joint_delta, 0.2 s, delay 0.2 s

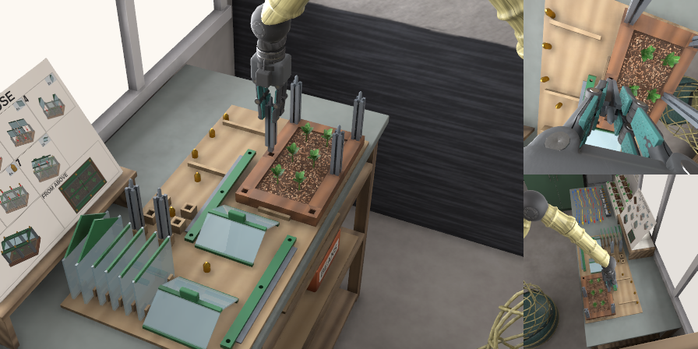R joints 139 12 -27 107 16 -33 75, 647 -529 172, -1 0 -100, -89 45 1, 21. Torso joints 635. Camera 701 896 1188, -2 -76 -65, -100 3 -1

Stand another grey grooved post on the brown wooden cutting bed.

R492504504499501506498479
